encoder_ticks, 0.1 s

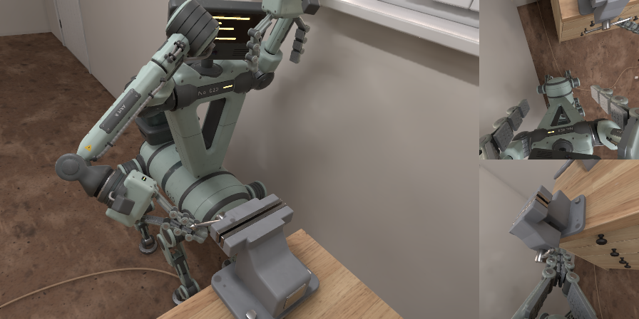R joints 139 -3 123 111 94 97 109, 548 -340 956, 64 62 -45, 0 -59 -81, 0. L joints 157 2 -115 64 -22 106 -123, 404 -58 1185, 0 0 -100, 0 -100 0, 116. Torso joints 238. Camera 887 -579 1445, -58 55 -60, 62 78 11
3627,2016,3448,3315,3123,3152,3291,0,3837,2067,743,2775,1795,3259,645,116,238

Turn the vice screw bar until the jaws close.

3672,1971,3434,3315,3117,3160,3353,0,3838,2069,743,2778,1795,3257,646,116,238
